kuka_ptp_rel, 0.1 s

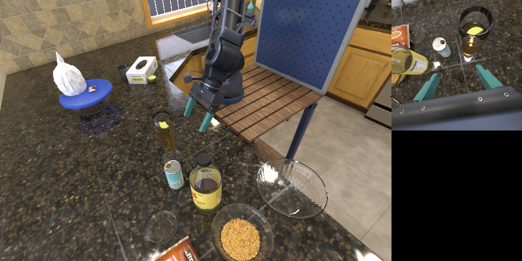R joints -100 4 -56 129 -39 32 -105, 583 257 1106, 53 -1 -85, -1 -100 1, 88. Camera 826 694 1543, -35 -63 -70, -83 55 -8

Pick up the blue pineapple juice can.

PTP_REL {A1 1.78, A2 3.84, A3 0.91, A4 -0.75, A5 -0.75, A6 -2.90, A7 2.42}
